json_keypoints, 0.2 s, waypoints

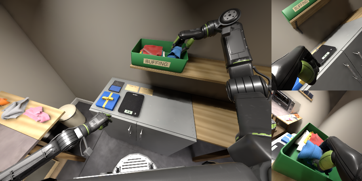R 581 -267 1208, 9 34 -94, 34 87 35, 4, tips 17 34 123, 16 61 124, 7 45 63, -10 43 56, -22 41 51. L 346 133 892, 34 -34 -88, -63 61 -48, 0, tips 21 -44 81, 17 -48 125, 6 -43 74, -10 -40 66, -22 -39 60. Base. Camera 101 -7 1443, 66 -5 -74, -8 -100 0
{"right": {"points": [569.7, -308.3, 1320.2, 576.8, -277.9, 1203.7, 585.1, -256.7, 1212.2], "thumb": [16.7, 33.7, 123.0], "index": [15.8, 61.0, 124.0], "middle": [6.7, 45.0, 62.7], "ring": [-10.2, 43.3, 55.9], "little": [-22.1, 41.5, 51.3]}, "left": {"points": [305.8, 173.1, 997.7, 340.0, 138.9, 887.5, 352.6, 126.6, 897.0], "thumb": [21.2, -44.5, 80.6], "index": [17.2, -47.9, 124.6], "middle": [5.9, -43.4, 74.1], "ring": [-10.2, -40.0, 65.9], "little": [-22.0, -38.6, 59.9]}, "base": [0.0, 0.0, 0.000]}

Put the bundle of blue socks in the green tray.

{"right": {"points": [573.6, -299.6, 1321.6, 577.2, -278.0, 1203.2, 584.2, -260.0, 1208.4], "thumb": [16.1, 40.4, 121.1], "index": [16.9, 54.0, 122.0], "ring": [-10.7, 42.7, 56.3], "little": [-21.7, 41.4, 51.3]}, "left": {"points": [306.0, 173.5, 997.6, 340.2, 139.1, 887.4, 352.8, 126.8, 896.9], "thumb": [20.9, -44.6, 80.4], "index": [17.5, -47.1, 124.2], "middle": [5.9, -43.3, 74.0], "ring": [-10.3, -40.0, 65.7], "little": [-21.9, -38.6, 59.8]}, "base": [0.1, 0.2, 0.000]}
